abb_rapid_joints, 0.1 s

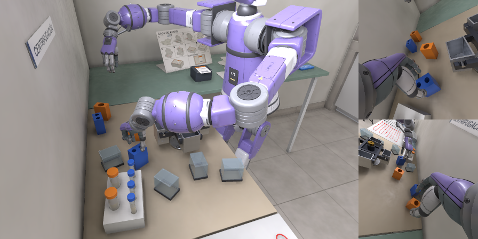R joints 97 86 -87 88 119 -66 -55, 410 -432 251, 0 0 -100, 64 77 0, 51, tips 15 14 124, 24 80 125, 7 80 126, -10 40 66. L joints 82 24 -87 74 97 -50 -38, 506 -12 107, -1 0 -100, -20 98 1, 52, tips 15 -13 124, 24 -79 125, 6 -80 126, -10 -41 66. Torso joints 525. Base. Camera 733 610 657, -46 -68 -56, -83 56 0
T_ROB_R: MoveAbsJ [97.0,86.4,-86.6,88.2,119.3,-66.1,-54.8], vmax, fine, tool0;
T_ROB_R: g_MoveTo 51.2;
T_ROB_R: Set_thumb [15.2,13.5,124.5];
T_ROB_R: Set_index [23.8,79.8,125.5];
T_ROB_R: Set_middle [6.5,79.7,125.5];
T_ROB_R: Set_ring [-9.9,40.3,66.0];
T_ROB_L: MoveAbsJ [82.4,24.0,-87.3,73.7,97.1,-49.6,-37.7], vmax, fine, tool0;
T_ROB_L: g_MoveTo 51.5;
T_ROB_L: Set_thumb [15.4,-13.0,124.2];
T_ROB_L: Set_index [24.1,-79.1,125.4];
T_ROB_L: Set_middle [6.1,-80.0,125.6];
T_ROB_L: Set_ring [-10.3,-40.6,65.6];
Set_torso [525.3];
Set_base [0.0,0.0,0.0];

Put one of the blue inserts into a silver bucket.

T_ROB_R: g_MoveTo 51.4;
T_ROB_R: Set_thumb [15.2,12.8,123.7];
T_ROB_R: Set_index [23.8,79.9,125.5];
T_ROB_R: Set_middle [6.5,79.9,125.6];
T_ROB_R: Set_ring [-9.9,40.3,66.1];
T_ROB_L: MoveAbsJ [81.8,24.0,-87.4,73.7,96.6,-48.8,-38.1], vmax, fine, tool0;
T_ROB_L: g_MoveTo 51.7;
T_ROB_L: Set_thumb [15.3,-12.8,124.2];
T_ROB_L: Set_middle [6.1,-80.1,125.6];
T_ROB_L: Set_ring [-10.3,-40.2,65.5];
Set_base [-0.1,0.0,0.0];
